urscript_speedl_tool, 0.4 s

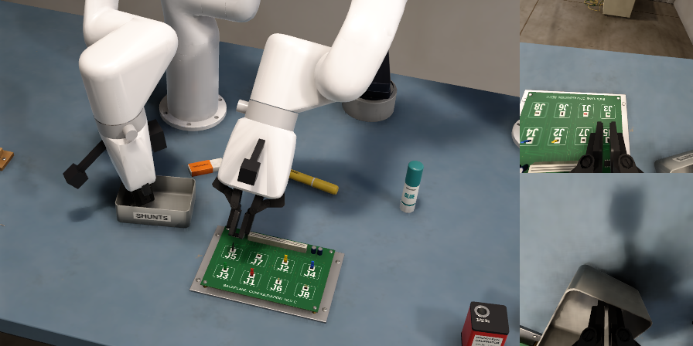R -152 965 1043, 14 99 7, -44 0 90, 4. L 11 911 925, -24 79 -57, -96 -12 25, 8. Camera 996, 3 66 75, 100 -4 0

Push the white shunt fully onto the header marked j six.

speedl(in_tool([0.002, 0.001, 0.000, 0.00, 0.00, 0.00]), a=5) # right
rq_move(255) # right
speedl(in_tool([0.179, -0.093, -0.053, -0.57, -0.55, -0.64]), a=5) # left
rq_move(229) # left
